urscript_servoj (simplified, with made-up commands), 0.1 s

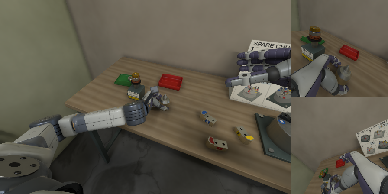R joints 75 42 -33 141 -118 84 -58, 421 -43 1183, 21 89 -42, 98 -22 1, 96, tips 15 -12 123, 21 106 124, 4 106 125, -13 107 122, -28 104 102. L joints 36 47 -53 127 4 -73 130, 566 145 877, 57 -57 -59, -71 -71 0, 68, tips 15 -5 124, 24 -88 126, 6 -89 125, -10 -41 66, -22 -39 59. Torso joints 602. Camera 126 34 1319, 67 31 -68, 42 -91 0
right: servoj([1.3059, 0.7340, -0.5763, 2.4695, -2.0651, 1.4737, -1.0105])
right: rq_move(0)
right: set_thumb([0.015, -0.012, 0.123])
right: set_index([0.021, 0.106, 0.124])
right: set_middle([0.004, 0.106, 0.125])
right: set_ring([-0.013, 0.107, 0.122])
right: set_little([-0.028, 0.104, 0.102])
left: servoj([0.6256, 0.8225, -0.9170, 2.2206, 0.0648, -1.2801, 2.2676])
left: rq_move(73)
left: set_thumb([0.015, -0.005, 0.124])
left: set_index([0.024, -0.088, 0.126])
left: set_middle([0.006, -0.089, 0.125])
left: set_ring([-0.010, -0.041, 0.066])
left: set_little([-0.022, -0.039, 0.059])
set_torso([0.602])

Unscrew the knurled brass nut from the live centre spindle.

left: servoj([0.6637, 0.8971, -0.8866, 2.2814, 0.1752, -1.2792, 2.1931])
left: set_middle([0.006, -0.089, 0.126])
left: set_little([-0.021, -0.039, 0.059])
